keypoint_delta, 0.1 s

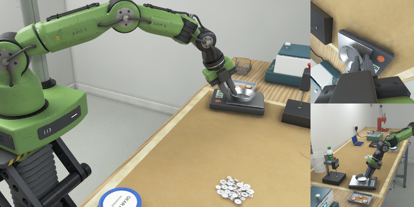R 259 420 930, 49 86 10, -85 50 -16, 16. Camera 475, 0 44 90, 100 0 0

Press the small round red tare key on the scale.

R500499499
